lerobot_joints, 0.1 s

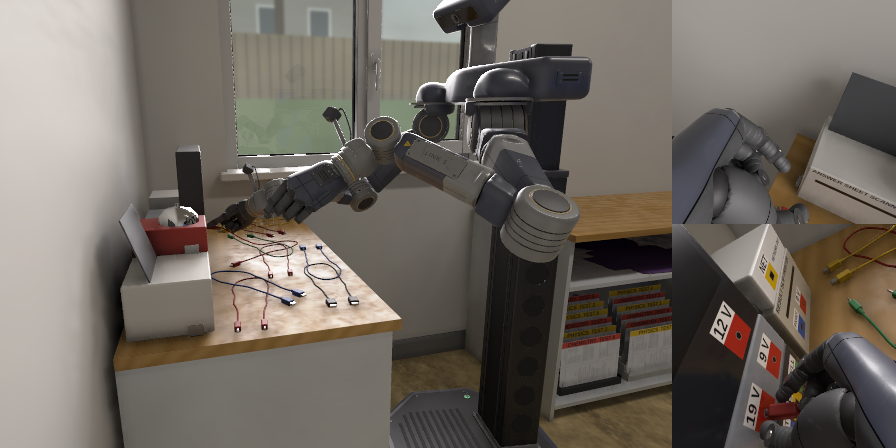R joints 20 47 -58 64 -20 -68 157, 727 -223 861, 89 14 -44, 5 -98 -19, 9, tips 17 29 124, 15 64 125, 6 43 74, -10 40 66, -21 39 59. L joints 75 65 -79 121 33 -70 105, 528 268 997, 56 -47 -69, -65 -76 -1, 18, tips 15 -24 124, 16 -70 125, 6 -43 75, -10 -40 66, -22 -39 60. Torso joints 521. Base. Camera 519 1120 1175, -11 -97 -23, -99 12 0
{"right_j1.pos": 19.8, "right_j2.pos": 47.5, "right_j3.pos": -58.1, "right_j4.pos": 63.9, "right_j5.pos": -19.5, "right_j6.pos": -67.8, "right_j7.pos": 156.6, "right_grip.pos": 10, "right_thumb_x.pos": 16.8, "right_thumb_y.pos": 28.9, "right_thumb_z.pos": 124.3, "right_index_x.pos": 15.4, "right_index_y.pos": 63.7, "right_index_z.pos": 124.7, "right_middle_x.pos": 6.4, "right_middle_y.pos": 43.2, "right_middle_z.pos": 73.7, "right_ring_x.pos": -9.9, "right_ring_y.pos": 40.0, "right_ring_z.pos": 66.1, "right_little_x.pos": -21.3, "right_little_y.pos": 39.4, "right_little_z.pos": 58.9, "left_j1.pos": 75.4, "left_j2.pos": 65.3, "left_j3.pos": -78.7, "left_j4.pos": 121.1, "left_j5.pos": 33.4, "left_j6.pos": -69.8, "left_j7.pos": 105.4, "left_grip.pos": 19, "left_thumb_x.pos": 15.1, "left_thumb_y.pos": -23.6, "left_thumb_z.pos": 124.0, "left_index_x.pos": 15.5, "left_index_y.pos": -70.0, "left_index_z.pos": 125.0, "left_middle_x.pos": 6.2, "left_middle_y.pos": -43.4, "left_middle_z.pos": 74.6, "left_ring_x.pos": -10.0, "left_ring_y.pos": -40.0, "left_ring_z.pos": 66.3, "left_little_x.pos": -21.6, "left_little_y.pos": -39.0, "left_little_z.pos": 59.9, "t1.pos": 520.9, "forward.pos": 0.0, "left.pos": 0.0, "turn_left.pos": 0.0}

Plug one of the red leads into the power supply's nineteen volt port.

{"right_j1.pos": 22.9, "right_j2.pos": 46.6, "right_j3.pos": -62.4, "right_j4.pos": 65.4, "right_j5.pos": -22.1, "right_j6.pos": -65.2, "right_j7.pos": 155.5, "right_grip.pos": 9, "right_thumb_x.pos": 15.5, "right_thumb_y.pos": 29.8, "right_thumb_z.pos": 124.8, "right_index_x.pos": 14.6, "right_index_y.pos": 63.6, "right_index_z.pos": 125.9, "right_middle_x.pos": 6.3, "right_middle_y.pos": 43.2, "right_middle_z.pos": 74.0, "right_ring_x.pos": -9.9, "right_ring_y.pos": 39.9, "right_ring_z.pos": 68.9, "right_little_x.pos": -20.9, "right_little_y.pos": 39.5, "right_little_z.pos": 58.8, "left_j1.pos": 75.4, "left_j2.pos": 65.4, "left_j3.pos": -78.6, "left_j4.pos": 121.2, "left_j5.pos": 33.4, "left_j6.pos": -69.9, "left_j7.pos": 105.4, "left_grip.pos": 19, "left_thumb_x.pos": 15.2, "left_thumb_y.pos": -23.4, "left_thumb_z.pos": 124.0, "left_index_x.pos": 15.3, "left_index_y.pos": -70.1, "left_index_z.pos": 125.0, "left_middle_x.pos": 6.2, "left_middle_y.pos": -43.4, "left_middle_z.pos": 74.7, "left_ring_x.pos": -10.2, "left_ring_y.pos": -39.9, "left_ring_z.pos": 65.7, "left_little_x.pos": -21.4, "left_little_y.pos": -39.0, "left_little_z.pos": 60.0, "t1.pos": 520.3, "forward.pos": 0.0, "left.pos": 0.0, "turn_left.pos": 0.0}
